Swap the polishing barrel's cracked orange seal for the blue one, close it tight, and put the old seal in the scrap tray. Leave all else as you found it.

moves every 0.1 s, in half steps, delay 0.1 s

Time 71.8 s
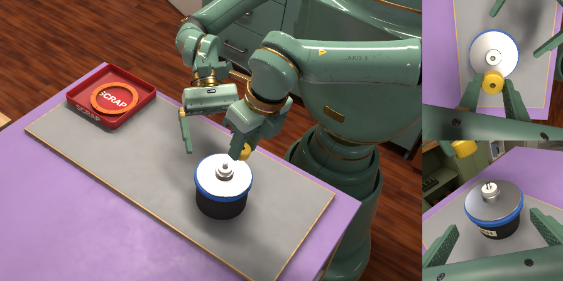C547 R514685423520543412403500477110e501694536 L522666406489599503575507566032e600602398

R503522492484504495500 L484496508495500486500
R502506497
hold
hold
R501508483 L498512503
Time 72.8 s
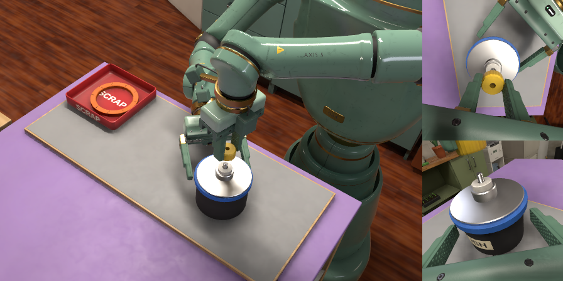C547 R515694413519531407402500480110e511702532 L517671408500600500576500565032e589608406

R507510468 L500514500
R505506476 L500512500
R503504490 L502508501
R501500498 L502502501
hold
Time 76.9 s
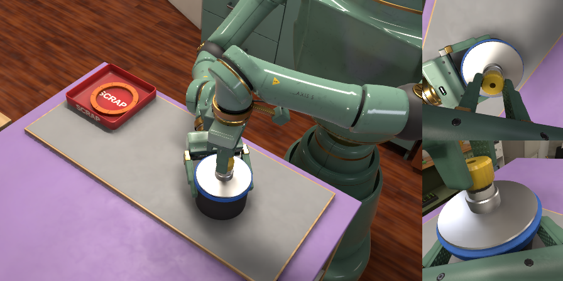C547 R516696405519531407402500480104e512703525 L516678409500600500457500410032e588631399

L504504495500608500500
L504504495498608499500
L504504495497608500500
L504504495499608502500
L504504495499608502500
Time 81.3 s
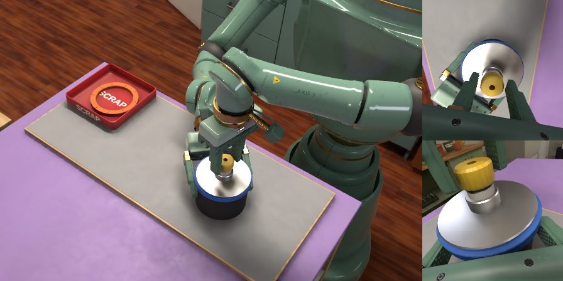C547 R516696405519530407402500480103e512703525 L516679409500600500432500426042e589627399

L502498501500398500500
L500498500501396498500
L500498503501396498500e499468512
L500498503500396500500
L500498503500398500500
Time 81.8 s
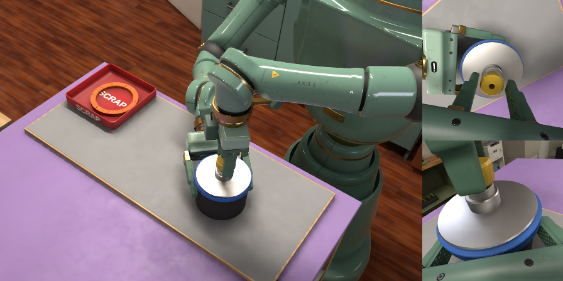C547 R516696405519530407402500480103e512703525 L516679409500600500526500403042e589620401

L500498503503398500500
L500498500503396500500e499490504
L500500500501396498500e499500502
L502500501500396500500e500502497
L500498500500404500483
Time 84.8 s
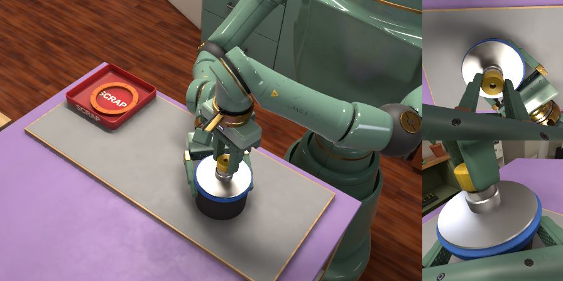C547 R516696405519531407402500480103e512703525 L516679409500600500444500583032e586645402

L502504497500608500500e502502497
L502504497500606500500e502500497
L501504498500606500500
L502504497500608500500
L502504497500600500500
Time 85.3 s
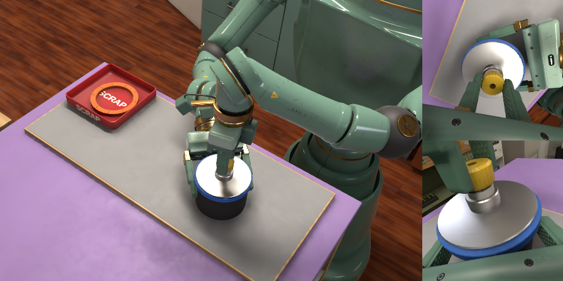C547 R516696405519531407402500480103e512703525 L516679409500600500543500590032e585647403

L502504497500562500500
hold
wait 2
L500500500500500500500
hold
hold
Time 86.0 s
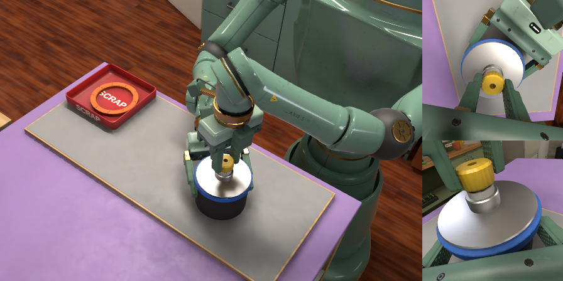C547 R516696405519531407402500480103e512703525 L516679409499600500581500559032e584650405

hold
L500500500500500500500
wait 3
L503502500500496500514
L504504498500486500510
L503502500500450500500
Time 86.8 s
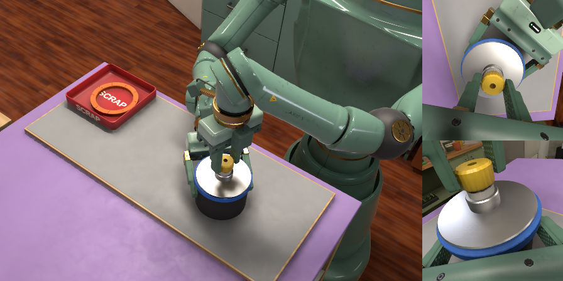C547 R516696405519530407402500480103e512703525 L516679409500600500581500559046e584650405

L499498502500412500500
L499498502500396500500
L502498501501394498500
L502498501501394498500
L499498502500396500500
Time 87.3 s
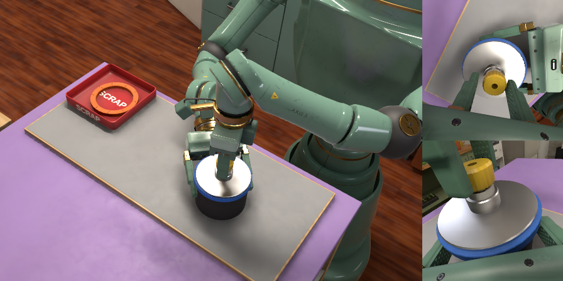C547 R516696405519531407402500480103e512703525 L516679409500600500516500599042e586644402

L499498502500396500500
L502498501500394500500
L502498501500394500500
L502498501500396500500
L500498503503396500500
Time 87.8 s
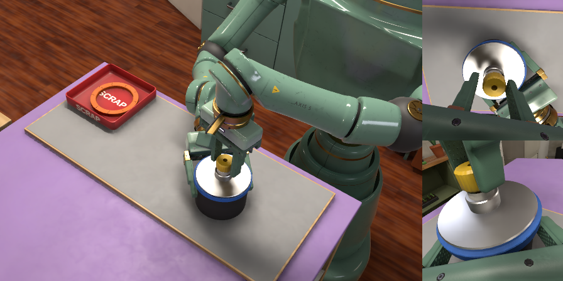C547 R516696405519531407402500480103e512703525 L516679409500600500424500565042e587637400

L499498502503394500500
L500498500500394500500
L502498501500396500500
L502498501501396498500
L500498500501394498500
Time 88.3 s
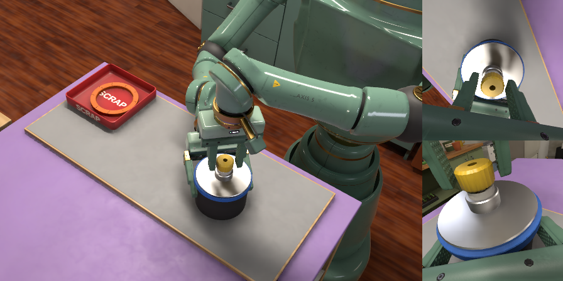C547 R516696405519531407402500480103e512703525 L516679409500600500405499469042e589631399

L500498503501394498500
L502498501501396498500
L500498500500396500500
L500498503500394500500
L500498503501394498500
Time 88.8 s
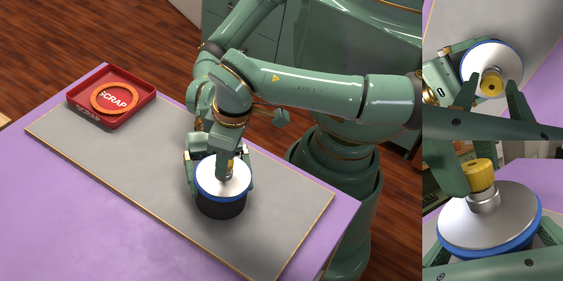C547 R516696405519531407402500480103e512703525 L516679409500600500477500403042e589624400

L502498501501396498500
L502498501500396500500e497470510
L500498503502396501500
L499498502503396500500
L500498500501394498500e497490508
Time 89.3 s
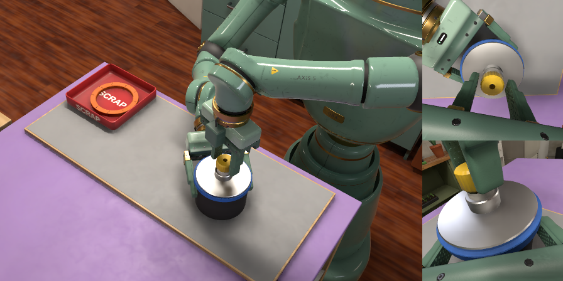C547 R516696405519531407402500480103e512703525 L516679409500600500571500429042e589616402

L502498501500394500500e501498498
L502500501500402500483e502502497
L501500498500438500500
L500500500500484500500
L502500501500540500500
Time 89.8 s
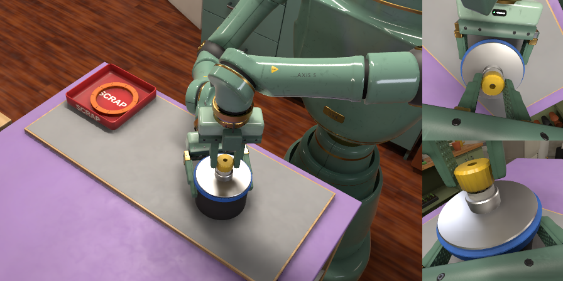C547 R516696405519531407402500480103e512703525 L516679409500600500600500509033e588615403

L502500501500586500500
L501500498500606500490
L501500498499608502500
L501500498499608502500
L501500498499608502500
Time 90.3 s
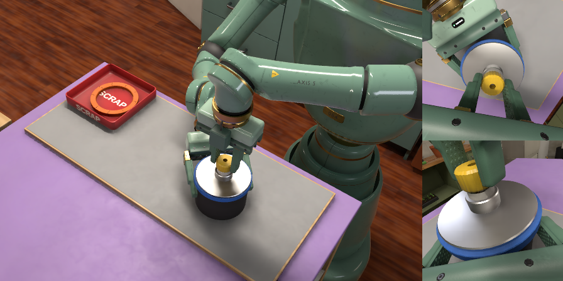C547 R516696405519531407402500480103e512703525 L516679409500600500580500440033e589621401

L501500498499608502500
L501500498499608502500
L501500498499606502500
L502500497499606502500
L502500497499608502500
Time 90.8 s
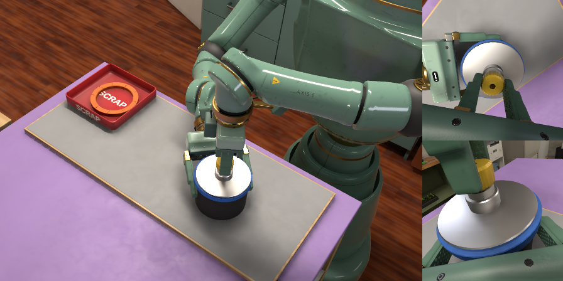C547 R516696405519531407402500480103e512703525 L516679409500600500488500401032e588629399

L502502497497608500500
L501502498497606500500
L502502497499606502500
L502502497499608502500
L502502497499608502500
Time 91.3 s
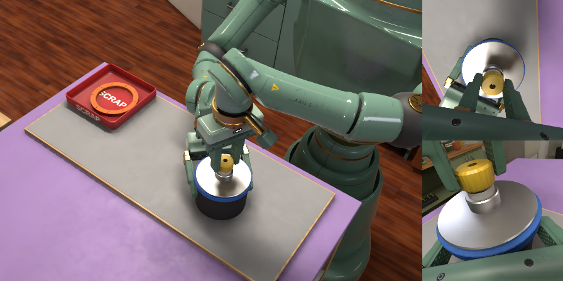C547 R516696405519531407402500480103e512703525 L516679409500600501408501460032e587636400

L502502497498608503500
L502502497498608503500
L502502497499606502500
L502504497499606502500
L502504497499608502500
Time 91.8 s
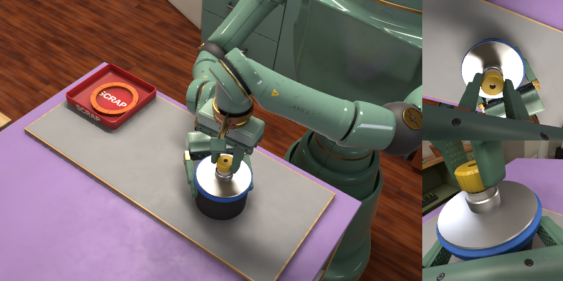C547 R516696405519531407402499480103e512703525 L516679409500600501419500559032e586643401

L502504497499608502500e498518506
L502504497499608502500e499508502
L502504497499608502500e501504498
L502504497500606500500e501502498
L502504497498606499500
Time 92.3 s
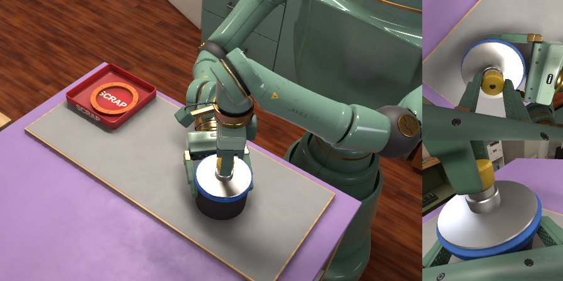C547 R516696405519531407402500480103e512702525 L516679409500600500510500599032e586646403

L502504497497608500500
L502504497500600500500
L502504497500562500500
hold
hold
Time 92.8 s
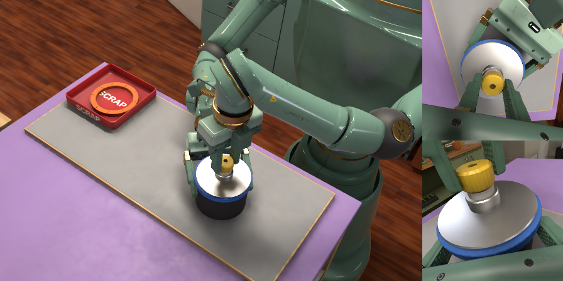C547 R516696405519531407402500480103e512703525 L516679409500600501583500555032e584650405

hold
L500500500500500500500
hold
hold
hold
L500500500500500500500
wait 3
L503502500500496500514
L504504498498486499509
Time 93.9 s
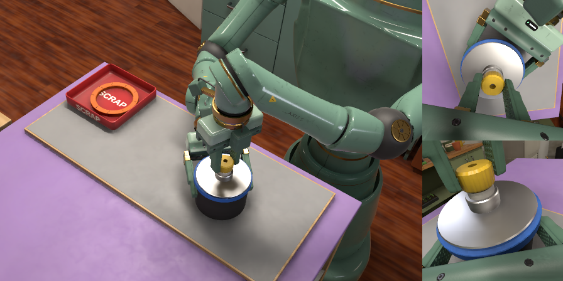C547 R516696405519531407402500480103e512703525 L516679409500600501585500553032e584650405

L503502500498450499500
L502498501500412500500
L499498502500396500500
L499498502500394500500
L502498501500392500500
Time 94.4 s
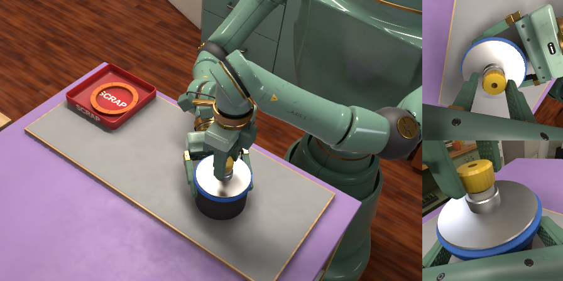C547 R516696405519531407402500480103e512703525 L516680409500600500541500591041e586646403

L502498501500392500500
L500498503502394501500
L500498500500394500500
L500498500501394498500
L500498503500394500500
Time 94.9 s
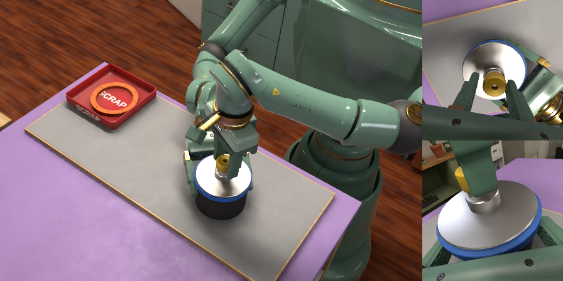C547 R516696405519531407402500480103e512703525 L516680409500600500442500582041e587639400

L500498503500394500500
L502498501501394498500
L502498501501394498500
L500498500500394500500
L500498500500394500500
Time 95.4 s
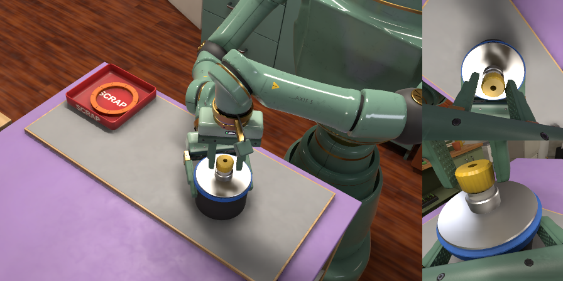C547 R516696405519531407402500480103e512703525 L516680409500600500400500493041e588632399

L502498501500394500500
L500498503503394500500
L500498503503394500500
L502498501501394498500
L502498501501394498500
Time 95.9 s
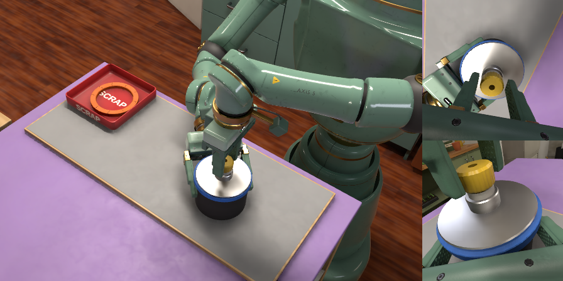C547 R516696405519531407402500480103e512703525 L516680409500600500455500411041e589625399

L499498502500394500500
L499498502500394500500
L502498501501394498500e497468513
L502498501501394498500
L502498501501394498500e498482509
